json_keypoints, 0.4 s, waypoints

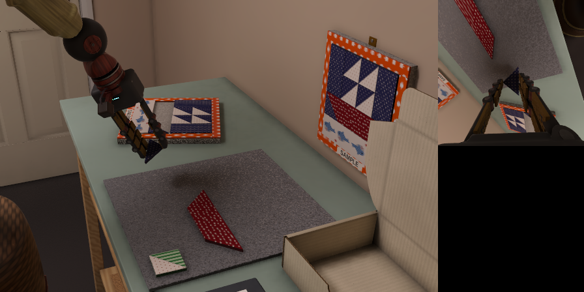R 466 94 122, 43 8 -90, -84 41 -36, 38. Base. Camera 271 -937 653, 29 84 -46, 95 -32 0
{"arm": {"points": [414.8, 83.8, 230.2, 490.5, 81.7, 132.7, 441.6, 105.9, 111.7]}, "base": [0.0, 0.0, 0.000]}

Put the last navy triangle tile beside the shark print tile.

{"arm": {"points": [429.7, 156.4, 230.9, 511.5, 179.4, 142.8, 469.6, 179.8, 117.5]}}
